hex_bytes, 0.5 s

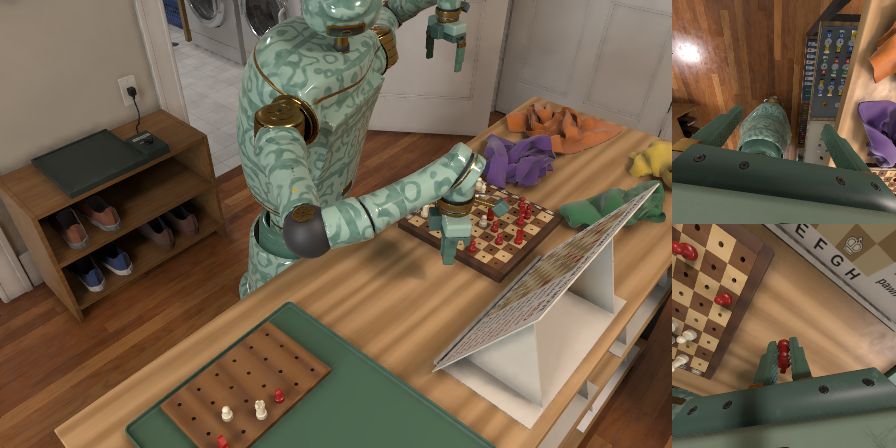R 202 771 824, -1 100 0, 3 0 -100, 16. L 295 683 1559, 0 100 0, 56 0 -83, 110. Base. Camera 1630, -2 64 77, 100 3 0

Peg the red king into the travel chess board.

D4F61981F800800800FF1800800800800800800000800800800
